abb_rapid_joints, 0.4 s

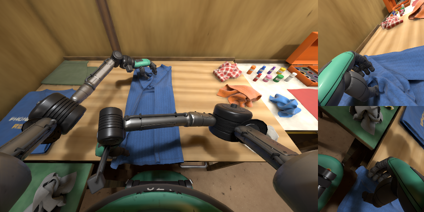R joints 63 4 -84 114 54 -88 14, 228 144 851, 0 -31 -95, 2 95 -30, 36, tips 15 22 124, 21 72 125, 4 73 125, -13 73 122, -28 75 109. L joints 65 16 -43 46 94 -54 -54, 682 46 865, 9 -38 -92, -53 77 -37, 35, tips 15 -22 124, 21 -72 125, 4 -72 126, -12 -73 121, -27 -74 109. Torso joints 237. Base. Head 0 46. Camera 137 0 1279, 60 0 -80, 0 -100 0
T_ROB_R: MoveAbsJ [63.3,3.9,-83.6,114.3,54.0,-87.7,14.0], vmax, fine, tool0;
T_ROB_R: g_MoveTo 35.8;
T_ROB_R: Set_thumb [15.0,21.6,124.4];
T_ROB_R: Set_index [21.1,72.2,125.1];
T_ROB_R: Set_middle [4.1,72.6,125.4];
T_ROB_R: Set_ring [-12.5,72.8,121.7];
T_ROB_R: Set_little [-27.6,74.7,109.1];
T_ROB_L: MoveAbsJ [65.4,16.1,-43.5,46.3,93.7,-54.3,-54.4], vmax, fine, tool0;
T_ROB_L: g_MoveTo 35.2;
T_ROB_L: Set_thumb [14.7,-21.8,124.4];
T_ROB_L: Set_index [21.2,-72.0,125.2];
T_ROB_L: Set_middle [4.1,-71.9,125.6];
T_ROB_L: Set_ring [-12.3,-72.5,121.3];
T_ROB_L: Set_little [-27.3,-74.4,109.4];
Set_torso [236.8];
Set_base [0.0,0.0,0.0];
Set_head [0.0,45.7];

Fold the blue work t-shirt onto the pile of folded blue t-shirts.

T_ROB_R: MoveAbsJ [62.8,7.9,-83.5,118.6,54.0,-87.9,14.2], vmax, fine, tool0;
T_ROB_R: g_MoveTo 36.1;
T_ROB_R: Set_thumb [14.9,21.9,124.4];
T_ROB_R: Set_index [21.1,72.5,125.1];
T_ROB_R: Set_middle [4.1,72.7,125.3];
T_ROB_R: Set_ring [-12.5,72.2,121.7];
T_ROB_R: Set_little [-27.7,74.4,109.0];
T_ROB_L: MoveAbsJ [64.4,16.0,-44.2,48.8,92.6,-53.0,-52.1], vmax, fine, tool0;
T_ROB_L: Set_thumb [15.1,-22.2,124.4];
T_ROB_L: Set_index [21.2,-71.5,125.3];
T_ROB_L: Set_middle [4.1,-71.5,125.5];
T_ROB_L: Set_ring [-12.3,-71.9,121.4];
T_ROB_L: Set_little [-27.3,-74.3,109.4];
Set_base [-0.1,-0.1,0.0];
Set_head [0.0,45.6];
